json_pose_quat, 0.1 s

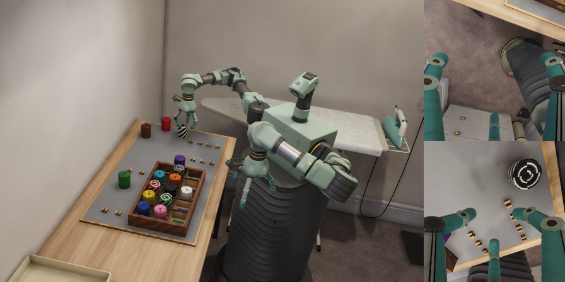R 193 -571 944, 0 1 -100, -97 25 0, 63, tips 0 -40 146, 34 20 147, -34 19 146. L 422 163 1127, 0 0 -100, 0 -100 0, 142, tips 0 82 147, 71 -41 147, -71 -41 147. Base. Camera 1242 890 2014, -54 -64 -54, -80 59 10
{"right": {"position": [0.193, -0.571, 0.944], "rotation": [0.001, -0.613, 0.790, 0.003], "gripper": 0.063, "thumb": [0.000, -0.040, 0.146], "index": [0.034, 0.020, 0.147], "middle": [-0.034, 0.019, 0.146]}, "left": {"position": [0.422, 0.163, 1.127], "rotation": [0.002, -1.000, -0.001, 0.000], "gripper": 0.142, "thumb": [0.000, 0.082, 0.147], "index": [0.071, -0.041, 0.147], "middle": [-0.071, -0.041, 0.147]}, "base": [0.000, 0.000, 0.000]}

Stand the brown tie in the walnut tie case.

{"right": {"position": [0.236, -0.620, 0.940], "rotation": [0.000, -0.589, 0.808, -0.001], "gripper": 0.062, "thumb": [0.000, -0.039, 0.146], "middle": [-0.034, 0.020, 0.146]}}
